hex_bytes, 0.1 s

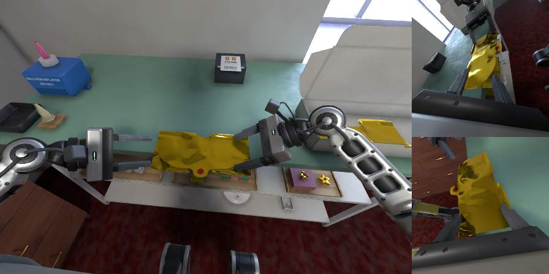R 92 388 270, -76 64 8, 10 -1 100, 91. L -149 353 244, 86 39 32, -7 72 -69, 52. Base. Camera 404, 0 77 64, 100 0 0

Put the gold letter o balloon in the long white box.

8008008008008008002D381487C7DA87F7FE8B27A5800800800
